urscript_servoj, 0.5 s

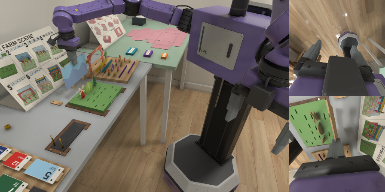R joints 112 45 56 55 81 103 -66, 618 -434 166, 0 -1 -100, 62 -78 0, 2. L joints 161 -15 -32 100 49 -87 -10, 460 365 306, 0 0 -100, 0 -100 0, 94. Torso joints 709. Base. Camera 800 476 595, -44 -67 -59, -84 55 0
servoj([1.9564, 0.7790, 0.9796, 0.9599, 1.4080, 1.7914, -1.1457]) # right
rq_move(250) # right
servoj([2.8167, -0.2629, -0.5612, 1.7384, 0.8483, -1.5169, -0.1702]) # left
rq_move(0) # left
set_torso([0.709])
set_base([0.000, 0.000, 0.0000])

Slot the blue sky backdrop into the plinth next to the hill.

servoj([1.9537, 0.7949, 1.0099, 1.1368, 1.4032, 1.7312, -0.9409]) # right
rq_move(255) # right
servoj([2.8173, -0.2623, -0.5616, 1.7394, 0.8482, -1.5167, -0.1710]) # left
set_base([0.000, 0.000, 0.0001])
